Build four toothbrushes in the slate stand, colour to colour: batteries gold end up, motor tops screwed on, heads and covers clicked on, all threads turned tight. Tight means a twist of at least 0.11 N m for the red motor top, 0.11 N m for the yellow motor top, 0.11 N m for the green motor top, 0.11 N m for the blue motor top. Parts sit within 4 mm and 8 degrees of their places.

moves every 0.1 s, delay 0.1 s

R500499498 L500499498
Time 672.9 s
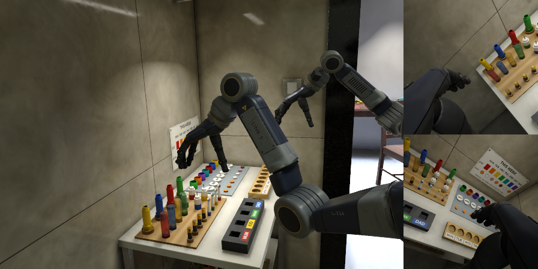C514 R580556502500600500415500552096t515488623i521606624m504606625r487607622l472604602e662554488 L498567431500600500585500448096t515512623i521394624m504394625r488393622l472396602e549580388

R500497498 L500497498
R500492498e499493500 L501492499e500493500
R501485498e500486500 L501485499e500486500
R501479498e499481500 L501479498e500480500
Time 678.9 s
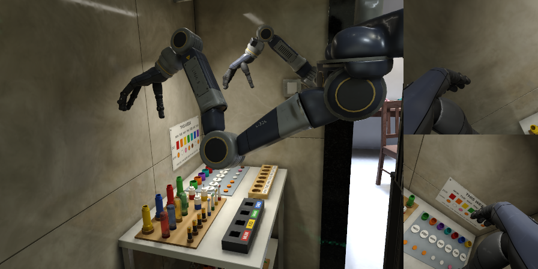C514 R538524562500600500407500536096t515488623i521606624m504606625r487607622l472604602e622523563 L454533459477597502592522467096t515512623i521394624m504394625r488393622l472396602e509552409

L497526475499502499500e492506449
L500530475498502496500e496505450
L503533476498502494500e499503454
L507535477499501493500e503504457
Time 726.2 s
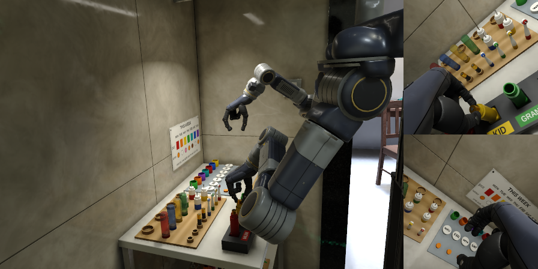C514 R531564533500600500407500537039t515520624i524573625m506574626r490541566l479539560e616551557 L525610467501600499593498463002t515466624i516442625m507455562r490458556l478459551e529579384

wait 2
Lt501494498i501506498
Lt499500500i500501500
Lt500502500i500499500
L500497499t500502500i500497500
L500489499t500503500i499496500
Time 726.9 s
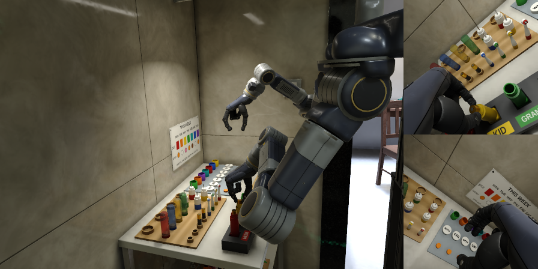C514 R531564533500600500407500536039t515520624i524573625m506574626r490541566l479539560e616551557 L524610467501600499593498463005t515468624i516441625m507455562r490458556l478459551e529579384

L497482500t500506500i499493500m500500502r500501502l500501501
L481486503i499493500m500501507r500503503l501503503
L464494507i500495500m500501505r500501506l501502505e487489499
L455508510501500501500m500502505r500501504e489490496
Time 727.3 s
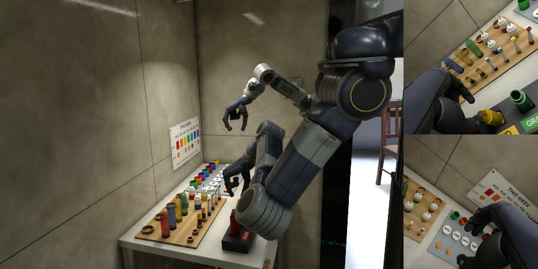C514 R531564533500600500407500536039t515520624i524573625m506574626r490541566l479539560e616551557 L521605468501600499593498463013t515473624i515434625m507456565r490459558l478460552e527577386

L452519510m500502504r500501503l500500502e493494495
L455526509r500500502l500500502e496496496
L460527508m500500502r500500502e497497499
L470523506502500501500m499499502r500500502e498498501
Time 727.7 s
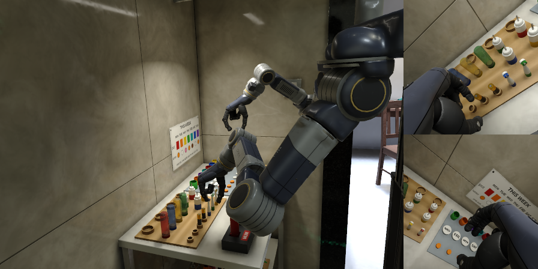C514 R531564533500600500407500537039t515520624i524573625m506574626r490541566l479539560e616551557 L500612472501600499593499463014t515474624i515432625m507458571r491461563l479461556e523574384

L480517504r500500502l500500502
L490509501
Lm500499501
Lm500499501r500499501
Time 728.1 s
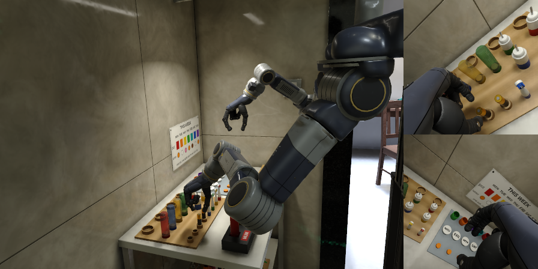C514 R531564533500600500407500537039t515520624i524573625m506574626r490541566l479539560e616551557 L490620474500600500593500463015t515474624i515432625m506458573r491460565l478461559e522573384

Lm500499501
L501502499t501496500i500503500
L501510499i500504500
L501517498t500496500i500504500
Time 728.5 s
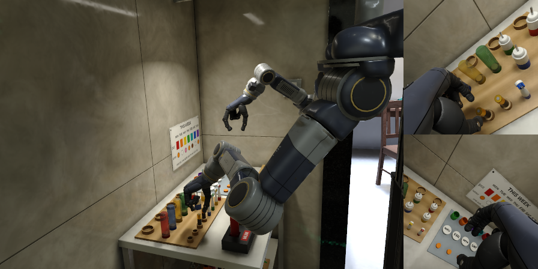C514 R531564533500600500407500536039t515520624i524573625m506574626r490541566l479539560e616551557 L490621474500600501593500463012t515472624i515433625m506457574r491460566l478461559e523574384

L501512498t500496500i500504500
L501503499i500504500
Lt500497500i500504500
Lt500496500i500505500
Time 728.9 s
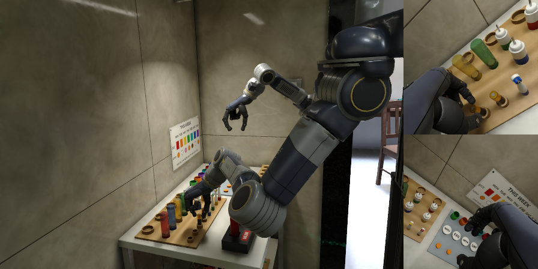C514 R531564533500600500407500536039t515520624i524573625m506574626r490541566l479539560e616551557 L490625474500600500593500463006t515468624i516438625m506457574r491459566l478461559e524575384

Li500505500
Lt500501500i500502500
Lt500496498i501505498r499500499
L501498499t501490497i502509497m500500497r499500497l501499498
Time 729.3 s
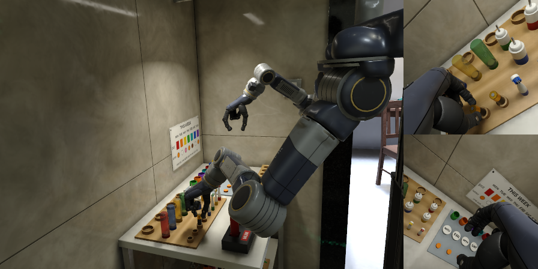C514 R531564533500600500407500536039t515520624i524573625m506574626r490541566l479539560e616551557 L490625474500600500593500463003t515467625i516440626m506456574r491459566l478461559e524575384

L501490499t501486496i502511496
L502480499m500500497r500500497l501499497
L511470501i501512496m500500497r500500497e491492504
L523463503m500500497l500500498e490491509
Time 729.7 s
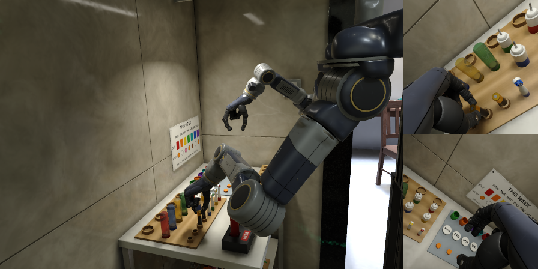C514 R531564533500600500407500536039t515520624i524573625m506574626r490541566l479539560e616551557 L490620474500600501593500463001t515465624i516441625m506456571r490459563l479460557e524574384

L534463505i502512496m500500497r500500497l500500498
L541466507t502488496m500500497l500500498
L546471508
L549475508m500500497r500499497l500499498e499496530
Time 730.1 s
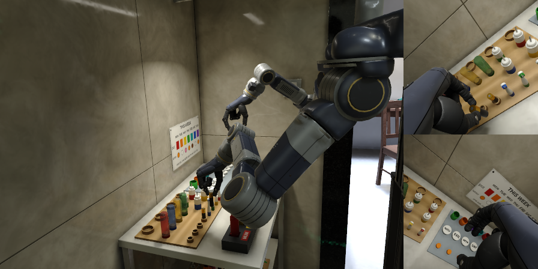C514 R531564533500600500407500536039t515520624i524573625m506574626r490541566l479539560e616551557 L506603477500600501593500463001t515465624i516442625m506456567r490460560l478460554e521572393

L549482508e501496532
L546489508m500500497l500499498
L535499506
L523506503m500499498r500499499
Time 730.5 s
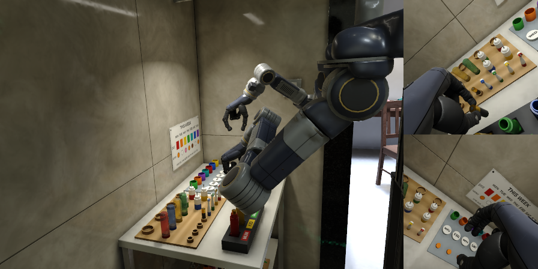C514 R531564533500600500407500536039t515520624i524573625m506574626r490541566l479539560e616551557 L525597482500600501593500463001t515465624i516442625m506456564r490459557l478459552e521571403

L511507500
L503504499
hold
hold
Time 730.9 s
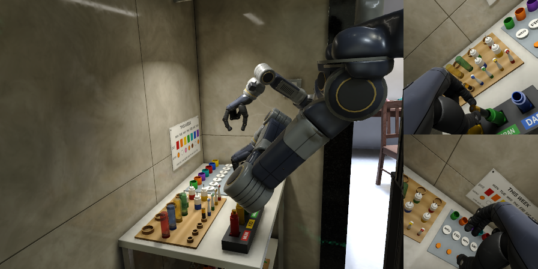C514 R531564533500600500407500536039t515520624i524573625m506574626r490541566l479539560e616551557 L531599483500600501593500463002t515465624i516442625m506455563r490458556l478459551e524573406

hold
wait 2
L500499498
hold
hold
